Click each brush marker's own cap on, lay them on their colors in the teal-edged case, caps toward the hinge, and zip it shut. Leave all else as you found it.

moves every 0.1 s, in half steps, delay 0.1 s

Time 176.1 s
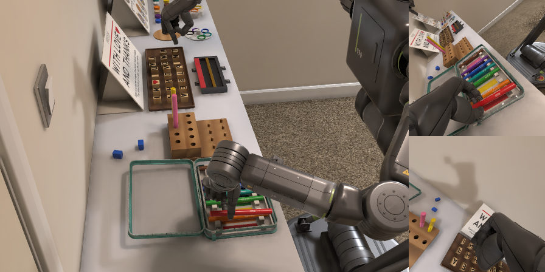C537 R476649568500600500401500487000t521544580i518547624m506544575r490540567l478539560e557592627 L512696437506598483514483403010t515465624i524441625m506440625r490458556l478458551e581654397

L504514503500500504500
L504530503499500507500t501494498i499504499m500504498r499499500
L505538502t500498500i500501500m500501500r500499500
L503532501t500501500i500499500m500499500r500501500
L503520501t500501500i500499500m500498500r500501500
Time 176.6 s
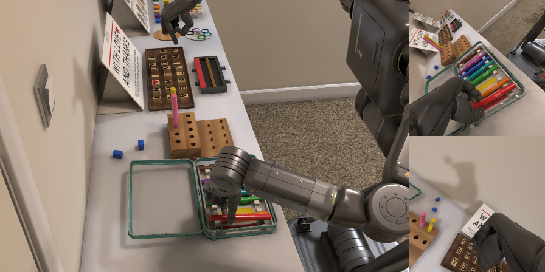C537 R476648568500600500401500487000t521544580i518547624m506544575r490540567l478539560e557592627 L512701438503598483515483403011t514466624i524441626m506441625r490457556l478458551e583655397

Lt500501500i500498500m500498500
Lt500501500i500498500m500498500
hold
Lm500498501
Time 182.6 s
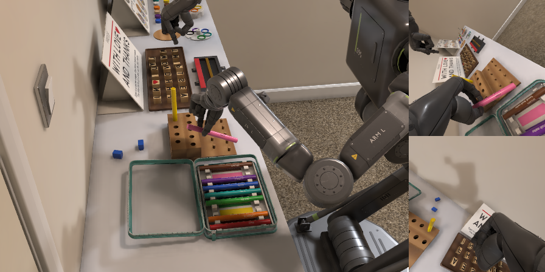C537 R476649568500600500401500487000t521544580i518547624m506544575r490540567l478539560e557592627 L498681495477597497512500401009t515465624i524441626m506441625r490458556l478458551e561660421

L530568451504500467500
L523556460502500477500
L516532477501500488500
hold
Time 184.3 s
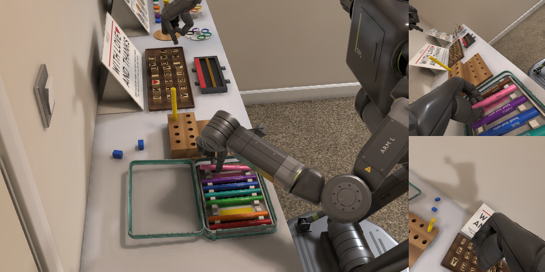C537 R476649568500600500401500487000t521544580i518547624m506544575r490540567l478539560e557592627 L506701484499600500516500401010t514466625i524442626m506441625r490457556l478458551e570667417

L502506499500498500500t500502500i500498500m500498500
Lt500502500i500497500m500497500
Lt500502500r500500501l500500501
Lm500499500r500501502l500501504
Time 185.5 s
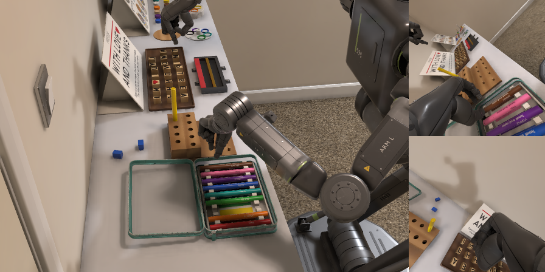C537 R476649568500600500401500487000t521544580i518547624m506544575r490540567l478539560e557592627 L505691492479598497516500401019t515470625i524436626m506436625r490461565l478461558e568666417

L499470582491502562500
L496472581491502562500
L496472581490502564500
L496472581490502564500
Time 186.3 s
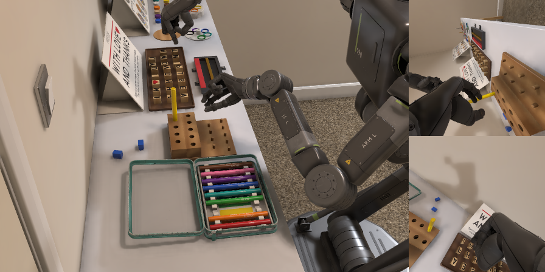C537 R476649568500600500401500487000t521544580i518547624m506544575r490540567l478539560e557592627 L499678526412546488513500401020t515470625i524436626m506436626r490460566l479460559e569678439

L434530542494500543500
L430534524497500530500
L436528510498500519500
L445516499499502512500
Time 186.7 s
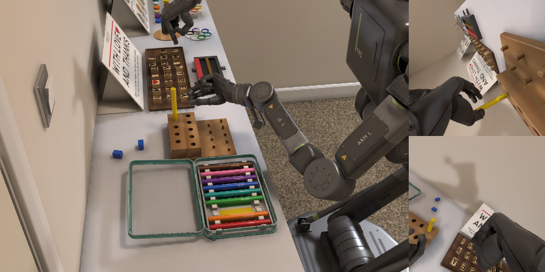C537 R476649568500600500401500487000t521544580i518547624m506544575r490540567l478539560e556592626 L487681536402517487513500401020t515470625i524436626m506436626r490460566l479460559e571683450

L453506493
L465500492t500493500i500506500m500505500
L481496493
L496498495t500492499i500507499m500506499
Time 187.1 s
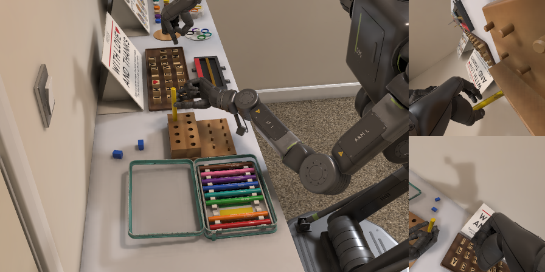C537 R476649568500600500401500487000t521544580i518547624m506544575r490540567l478539560e556592626 L477683537401512488512500401017t515469625i524437626m506437626r490460566l479460559e569682453

Lt500497499i500502499m500501499
Lt501492498i499504499m500502499
Lt501488496i499505498m500504498r500500497l500500497
Li499506498
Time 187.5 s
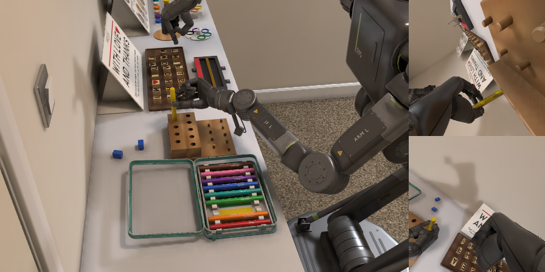C537 R476649568500600500401500487000t521544580i518547624m506544575r490540567l478539560e557592627 L476683536401512488512500401011t515466625i524440626m506440625r490460566l479460559e569681453

Lm500505498r500500497
Lr500500497l501499498
Ll501499498
L503498496r500500497l500500498
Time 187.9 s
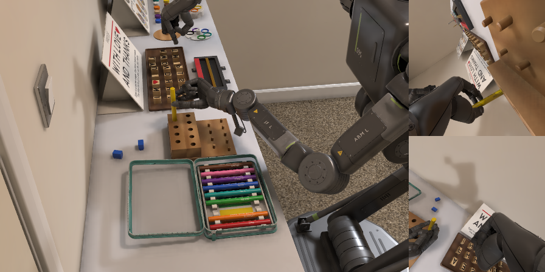C537 R476649568500600500401500487000t521544580i518547624m506544575r490540567l478539560e557592626 L476683536401512488512500401009t515465625i524441626m506440625r491460561l479460555e569681453

Lr500500497l500500498
hold
Lr499499498l500499498
hold
L502494499
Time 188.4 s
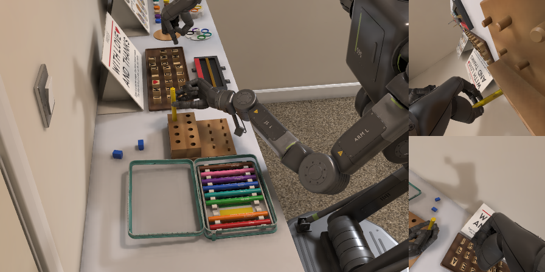C537 R476649568500600500401500487000t521544580i518547624m506544575r490540567l478539560e557592626 L476683536401512488512500401009t515465625i524441626m506440625r490459558l479459552e569681453

L502472499r500499499l500499499
L502446499500498500500
L501424497
L503420492501500497500r500499499
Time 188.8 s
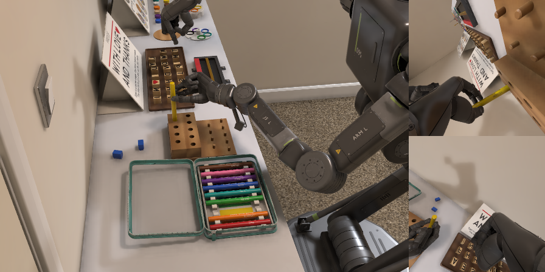C537 R476649568500600500401500487000t521544580i518547624m506544575r490540567l478539560e557592626 L476677536402512487513500401009t515465625i524441626m506440625r490459557l478458551e566679452

L513430463502500481500
L527450430505500464500
L535478406508500450500
L540504393508500441500
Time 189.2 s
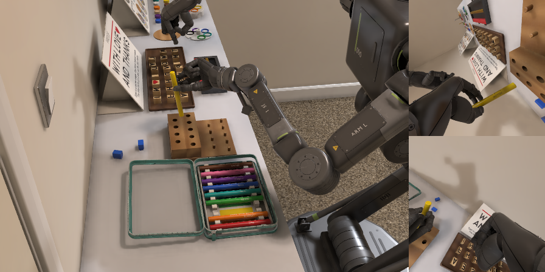C537 R476649568500600500401500487000t521544580i518547624m506544575r490540567l478539560e557592626 L479665527405529488513500401009t515465625i524441626m506440625r490458556l478458551e560671443

L542516392508500437500
L539518391508498437500
L538520392508498437500
L538522392508500437500
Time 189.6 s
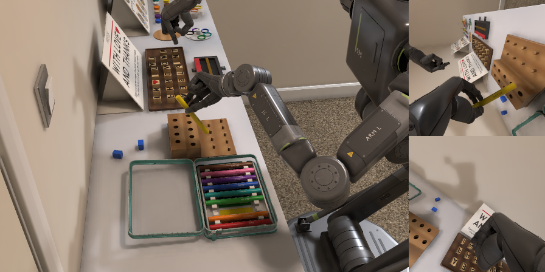C537 R476649568500600500401500487000t521544580i518547624m506544575r490540567l478539560e557592627 L488670505426566490513500401009t515465625i524441626m506440625r490458556l478458551e560661424

L538520392509500438500
L536522388509498438500
L537528386509498438500
L536534388509500443500
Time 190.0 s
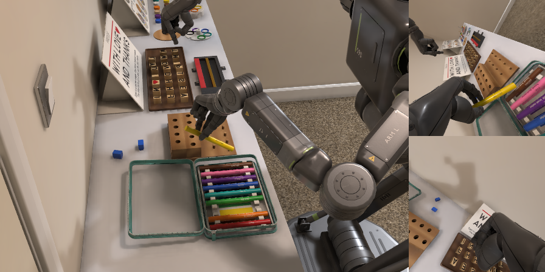C537 R476649568500600500401500487000t521544580i518547624m506544575r490540567l478539560e557592627 L497676484460591494513500401009t515465625i524441626m506440625r490458556l478458551e566653409

L534542398507500453500
L532550408505498463500
L531556415503498470500
L529558420502500477500
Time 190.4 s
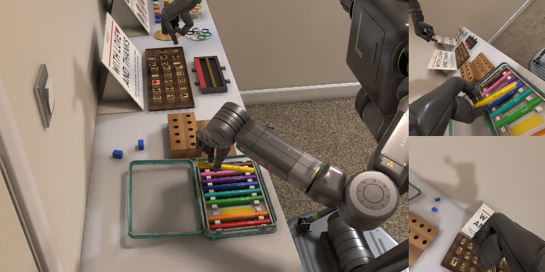C537 R476649568500600500401500487000t521544580i518547624m506544575r490540567l478539560e557592627 L505685464489599499513500401009t515465625i524441626m506440625r490458556l478458551e573651401

L527552430502500481500
L522544443501500484500
L513524467
L506508489500500496500
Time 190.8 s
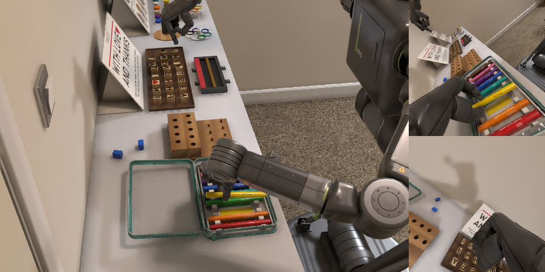C537 R476648568500600500401500487000t521544580i518547624m506544575r490540567l478539560e557592627 L510696451502600501513500401009t515465625i524441626m506440625r490458556l478458551e579653398

hold
hold
hold
hold
Lt502490497i498507498r500499500
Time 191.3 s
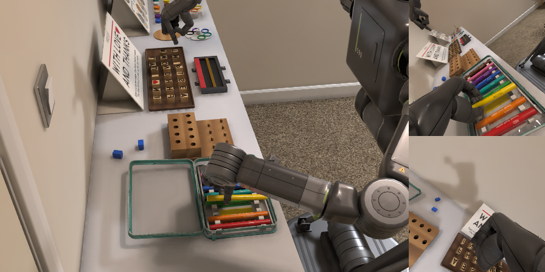C537 R476649568500600500401500487000t521544580i518547624m506544575r490540567l478539560e557592627 L510696450503600501513500401009t515465625i524441626m506440625r490458556l478458551e579653397

L501498502
hold
L501498502
hold
hold
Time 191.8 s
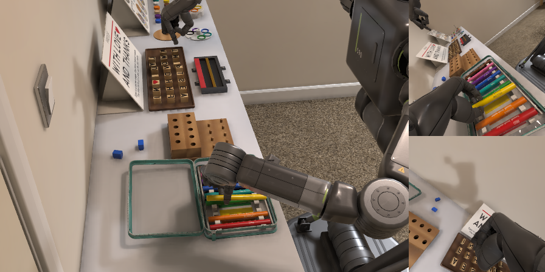C537 R476649568500600500401500487000t521544580i518547624m506544575r490540567l478539560e557592627 L510696450503600501513500401009t515465625i524441626m506440625r490457556l478458551e579653398

hold
L502514499500498500500
L502532499499496498500t501492498i499505499m500503499
L503538501t500497500i500502500m500501500
L503532501t500501500i500499500m500499500
L502518499501500502500t500501500m500499500
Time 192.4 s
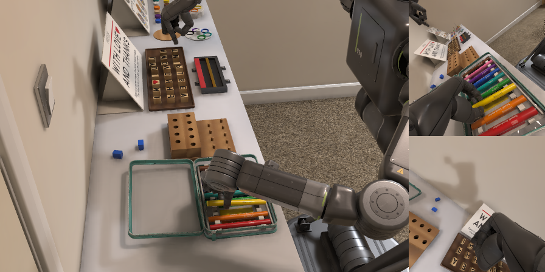C537 R476649568500600500401500487000t521544580i518547624m506544575r490540567l478539560e557592627 L510701450504600500514500401010t515466625i524441626m506440625r490457556l478458551e580655398

Lt500502499i500498499m500498499
Li500497500m500497500
Lt500502500i500497500
Li500499500m500500501r500502504l500500503
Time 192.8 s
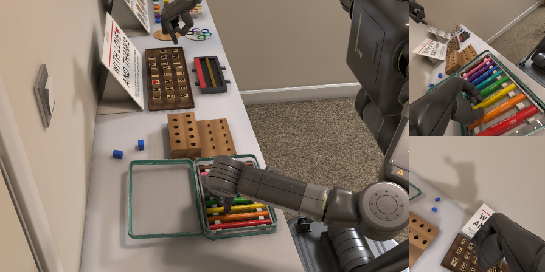C537 R476648568500600500401500487000t521544580i518547624m506544575r490540567l478539560e557592627 L510704450504600501514500401015t515468625i524439626m506438625r490457556l478458551e580656399

Lm500501500r500501504l501502505
L503482501r500502507l501503504
L503454501l500502504
L493436494501490497500t501504500i500496500m500496500r500501505l500501503
